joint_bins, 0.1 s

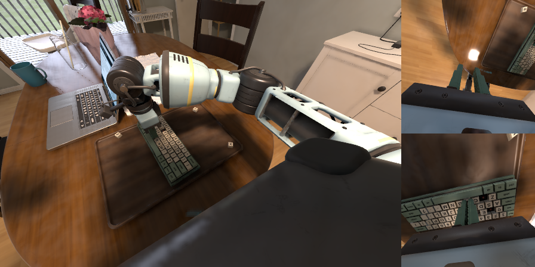R joints 113 14 -76 86 -101 100 153, 541 -29 57, 0 0 -100, 99 12 0, 3. L joints 153 57 -88 118 -62 106 -109, 406 263 259, -1 0 -100, 11 -99 0, 25. Torso joints 300. Base. Camera 212 -36 428, 53 -29 -79, -48 -88 0

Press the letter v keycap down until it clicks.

127 128 127 128 127 127 128 16 128 128 128 128 128 128 128 59 128 128 128 128
